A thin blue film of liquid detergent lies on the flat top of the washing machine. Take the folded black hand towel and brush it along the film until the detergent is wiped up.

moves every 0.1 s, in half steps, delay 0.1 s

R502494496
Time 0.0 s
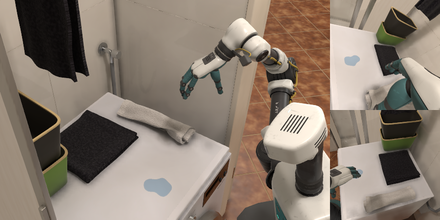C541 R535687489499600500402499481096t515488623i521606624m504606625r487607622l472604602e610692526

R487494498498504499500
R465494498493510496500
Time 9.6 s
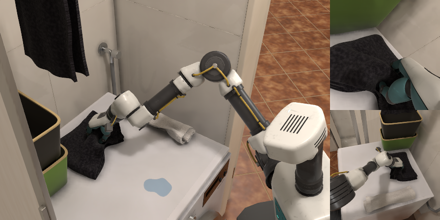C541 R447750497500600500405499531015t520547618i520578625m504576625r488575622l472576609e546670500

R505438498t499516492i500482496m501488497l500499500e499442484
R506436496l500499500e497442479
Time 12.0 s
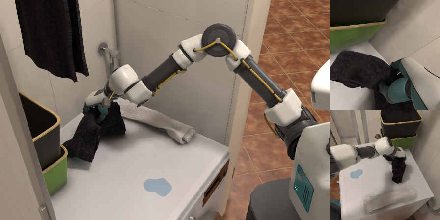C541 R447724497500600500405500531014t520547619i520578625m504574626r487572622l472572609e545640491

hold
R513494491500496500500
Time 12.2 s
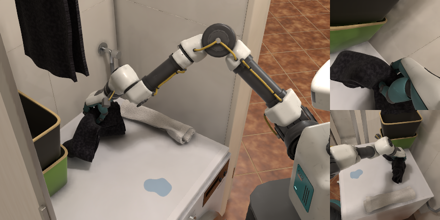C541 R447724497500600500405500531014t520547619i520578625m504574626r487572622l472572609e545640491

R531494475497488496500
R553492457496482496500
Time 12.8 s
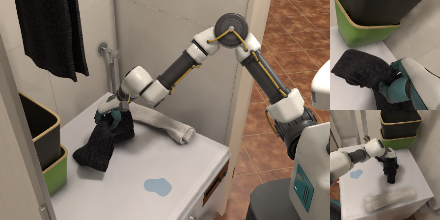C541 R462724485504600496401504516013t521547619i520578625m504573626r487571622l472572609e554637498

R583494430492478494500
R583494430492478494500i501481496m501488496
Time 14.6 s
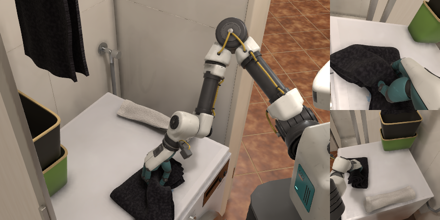C541 R501747446516598490403514479012t524548619i520577625m504572625r487570622l472571609e557648510

R435498523
R447498534
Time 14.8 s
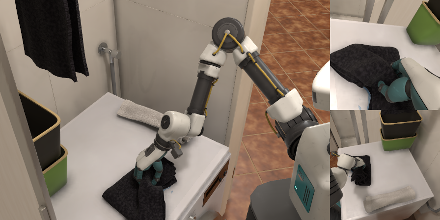C541 R495747448517598490403514479012t524548619i520577625m504572625r487570622l472571609e554644504

R467496539
R490496538
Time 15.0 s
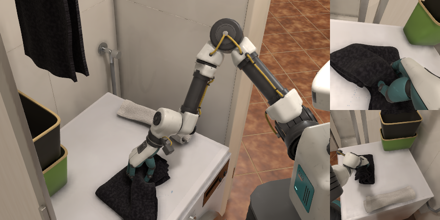C541 R489747451517598489403514479012t524548619i520577625m504572625r487570622l472571609e552644503

R516498530
R542498519
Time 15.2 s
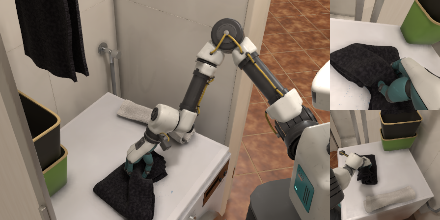C541 R488746455516598489403514479012t524548619i520577625m504572625r487570622l472571609e554645505

R563498505
R572498487i501481496
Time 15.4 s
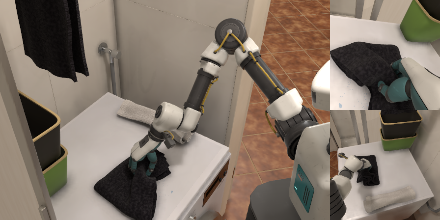C541 R493746457516598489403514479012t524547620i520577625m504572625r487570622l472571609e558649511

R570498473r500499500
R557496462
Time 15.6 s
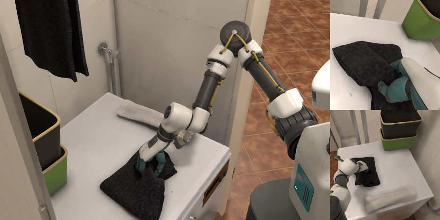C541 R500747456516598489403513479012t524547620i520577625m504572625r487570622l472571609e563655518

R538496456
R512498459
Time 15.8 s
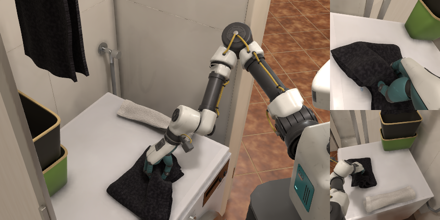C541 R505746452516598489403513479012t524547620i520577625m504572625r487570622l472571609e565658520

R486498466
R462498478
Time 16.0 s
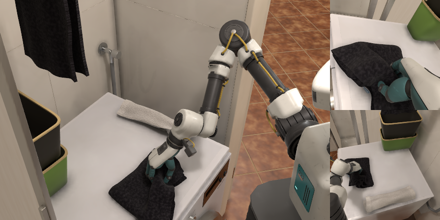C541 R505746448516598490403514479012t524547620i520577625m504571625r487569622l472571609e562654516

R444496492
R436496508
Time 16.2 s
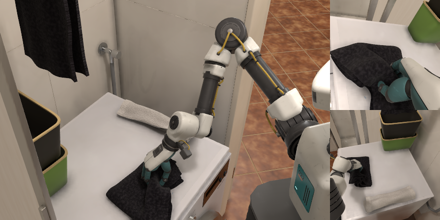C541 R501747446516598490403514479012t524547620i520577625m504571625r487569622l472571609e557648510

R436496524
R447498534
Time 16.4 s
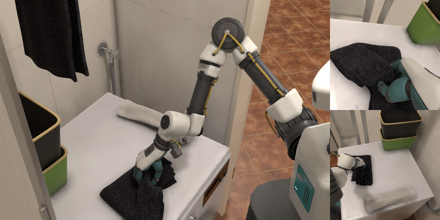C541 R494747448517598490403514479012t524547620i520577625m504571625r487569622l472571609e554644504

R467498539
R491496536
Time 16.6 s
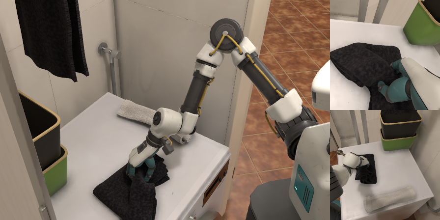C541 R489747451517598489403514479012t524547620i520577625m504571625r487569622l472571609e552644503

R519496530
R546496516
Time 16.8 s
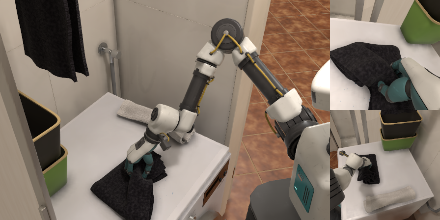C541 R489746455516598489403514479012t524547620i520577625m504571625r487569622l472571609e554645505

R569498501
R578498483
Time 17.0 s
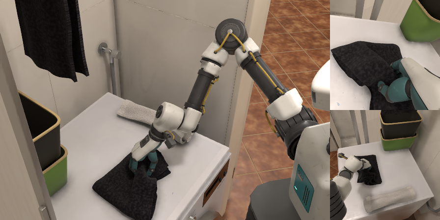C541 R493746457516598489403514479012t524547620i520577625m504571625r487569622l472571609e558649512

R573498470t496520489
R557496462
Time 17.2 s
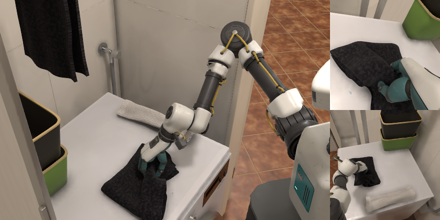C541 R501747455516598489403513479012t524547620i520577625m504571625r487569622l472571609e564656519

R537496458
R512498468
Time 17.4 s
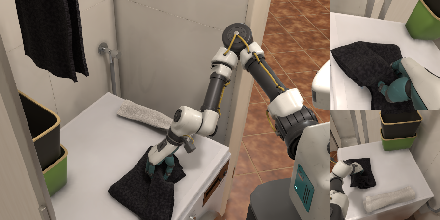C541 R506746451516598489403513479012t524547620i520577625m504571625r487569622l472571609e565659521

R485498486
R458498508500504500500
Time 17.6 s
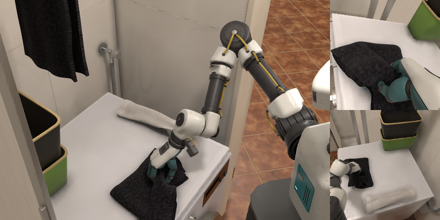C541 R507747449516598490403514479012t524547620i520577625m504571625r487569622l472571609e563655518

R435498521502510501500
R424498531503514504500
